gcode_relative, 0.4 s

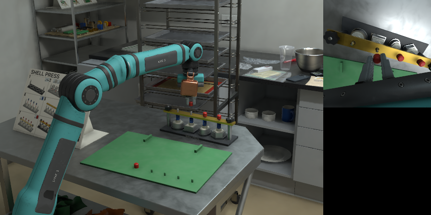R 896 152 151, 0 -1 -100, 81 -59 1, 17. Camera -187 -1311 799, 50 79 -35, 84 -55 -3

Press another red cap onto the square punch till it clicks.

G91 G1 X0.1 Y0.3 Z0.7 A0.2 B0.0 C0.0 S0.0
